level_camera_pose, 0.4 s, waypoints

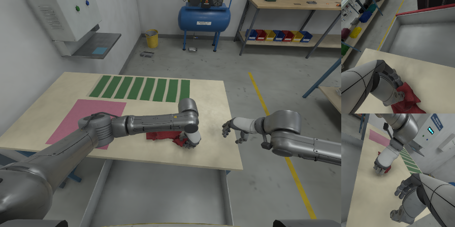R 284 582 333, -1 100 0, -72 -1 70, 40, tips 14 22 135, 25 79 135, 7 78 135, -11 79 131. L 68 662 355, -31 91 28, -68 -42 60, 15, tips 16 -35 134, 25 -65 136, 6 -65 136, -11 -66 132. Base. Head 0 50. Camera 1506, 0 77 64, 100 0 0
R571646333499600500428499570040t500500500i500500500m500500500r500500500 L517665339469591528432458560015t500500500i500500500m500500500r500500500 B500500500 E500500

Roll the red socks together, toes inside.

L516666339470591527432459561000t501493500i500509500m500509500r500510500
